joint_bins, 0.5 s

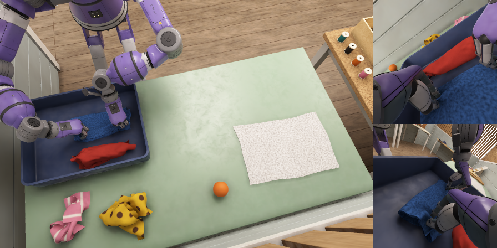R joints 88 42 -66 74 104 -78 -78, 525 -170 33, 0 0 -100, -19 98 0, 2, tips 24 39 124, 22 57 127, 4 53 125, -12 47 122. L joints 104 21 -98 102 37 -84 98, 523 1 33, -1 0 -100, -99 -16 1, 1, tips 9 -32 124, 21 -47 125, 4 -49 126, -13 -48 122. Torso joints 405. Base. Camera 981 183 1040, -36 9 -93, 24 97 1

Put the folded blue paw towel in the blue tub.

128 127 128 125 128 127 126 0 127 119 134 129 136 132 128 133 130 127 133 129 128 128 128 127 128 129 127 0 127 136 134 129 120 133 127 121 130 128 124 129 128 128 128 128
